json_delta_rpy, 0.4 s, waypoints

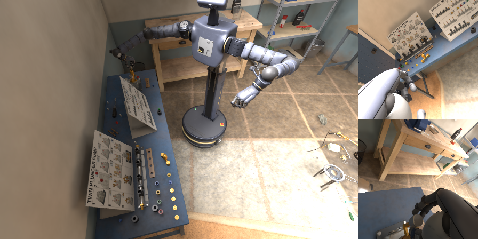R 410 -604 962, 0 -2 -100, -99 -12 0, 21, tips 14 29 124, 23 65 126, 5 64 125, -10 43 56, -22 42 51. L 418 461 1154, 0 0 -100, -88 48 0, 23, tips 17 -21 106, 16 -73 108, 6 -44 74, -10 -40 66, -21 -39 60. Base. Camera 1127 666 1860, -46 -44 -77, -66 75 -4

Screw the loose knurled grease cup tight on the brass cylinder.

{"right": {"position": {"x": 0.6, "y": -0.2, "z": -1.0}, "rotation": {"roll": 0.4, "pitch": -0.1, "yaw": 0.0}, "grip": 0.31, "thumb": {"thumb_x": 1.0, "thumb_y": -3.5, "thumb_z": 0.0}, "index": {"index_x": 0.0, "index_y": 4.5, "index_z": 0.0}, "middle": {"middle_x": 0.5, "middle_y": 5.7, "middle_z": -0.1}, "ring": {"ring_x": 0.0, "ring_y": -2.6, "ring_z": 4.7}, "little": {"little_x": 0.5, "little_y": -2.1, "little_z": 4.6}}, "left": {"position": {"x": 0.3, "y": -0.7, "z": 0.2}, "thumb": {"thumb_x": 0.0, "thumb_y": -0.1, "thumb_z": 0.0}, "index": {"index_x": -0.1, "index_y": 0.5, "index_z": -0.3}, "middle": {"middle_x": 0.0, "middle_y": 0.0, "middle_z": 0.1}, "ring": {"ring_x": 0.0, "ring_y": -0.1, "ring_z": -0.3}, "little": {"little_x": 0.2, "little_y": 0.1, "little_z": 0.0}}}
